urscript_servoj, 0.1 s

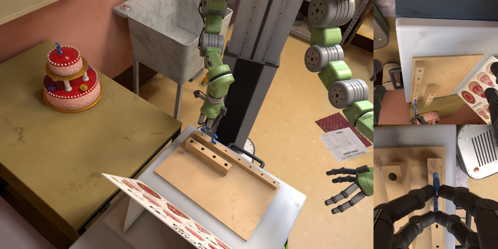R joints -15 -37 79 71 120 148 -23, 405 -110 114, 0 1 -100, -92 38 0, 2, tips 19 -7 146, 18 10 146, -18 4 146, -18 -6 145. L joints 32 27 43 31 157 146 -96, 577 346 159, 10 -58 -81, 95 -19 25, 126, tips 19 74 146, 18 -74 146, -18 -74 146, -18 74 146. Torso joints 799. Base. Camera 1152 -86 990, -63 -9 -77, -26 96 10
servoj([-0.2576, -0.6448, 1.3828, 1.2344, 2.0933, 2.5885, -0.3995]) # right
rq_move(251) # right
set_thumb([0.019, -0.007, 0.146]) # right
set_index([0.018, 0.010, 0.146]) # right
set_middle([-0.018, 0.004, 0.146]) # right
set_ring([-0.018, -0.006, 0.145]) # right
servoj([0.5553, 0.4756, 0.7456, 0.5433, 2.7409, 2.5501, -1.6670]) # left
rq_move(0) # left
set_thumb([0.019, 0.074, 0.146]) # left
set_index([0.018, -0.074, 0.146]) # left
set_middle([-0.018, -0.074, 0.146]) # left
set_ring([-0.018, 0.074, 0.146]) # left
set_torso([0.799])
set_base([0.000, 0.000, 0.0000])

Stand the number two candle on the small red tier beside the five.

servoj([-0.2567, -0.6456, 1.3909, 1.2277, 2.0875, 2.5947, -0.4061]) # right
rq_move(255) # right
set_thumb([0.019, 0.010, 0.137]) # right
set_index([0.018, -0.016, 0.132]) # right
set_middle([-0.018, -0.020, 0.131]) # right
set_ring([-0.018, 0.017, 0.132]) # right
set_thumb([0.019, 0.075, 0.146]) # left
set_base([0.000, 0.000, -0.0003])
